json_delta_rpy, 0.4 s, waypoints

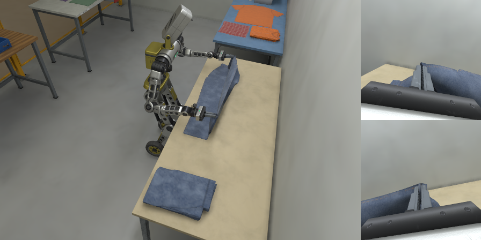R 533 -403 1001, 99 -1 14, -1 -100 0, 5. L 528 428 997, 99 -1 15, -1 -100 0, 3. Base. Camera 630 -1663 2205, -18 67 -72, 95 30 4

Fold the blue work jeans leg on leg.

{"right": {"position": {"x": -3.3, "y": -1.2, "z": -1.2}, "rotation": {"roll": 0.1, "pitch": -4.6, "yaw": -0.5}, "grip": 0.02}, "left": {"position": {"x": -2.5, "y": 1.6, "z": 0.6}, "rotation": {"roll": 0.1, "pitch": -4.8, "yaw": 0.2}, "grip": 0.00}, "base": {"forward": -0.1, "left": 0.0, "turn_left": 0.0}}
